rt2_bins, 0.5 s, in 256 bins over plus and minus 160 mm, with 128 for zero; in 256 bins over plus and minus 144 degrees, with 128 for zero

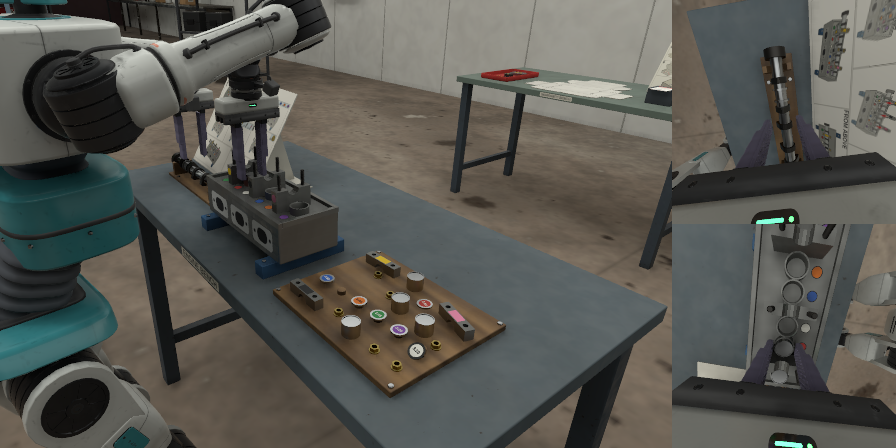R 444 8 127, 0 -1 -100, -99 15 0, 40. L 494 345 85, 0 0 -100, 99 -15 0, 45. Base. Camera -178 -865 504, 65 63 -43, 70 -71 1

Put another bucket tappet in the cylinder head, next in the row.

0 128 128 139 128 128 128 180 128 128 128 128 128 128 164 128 128 128
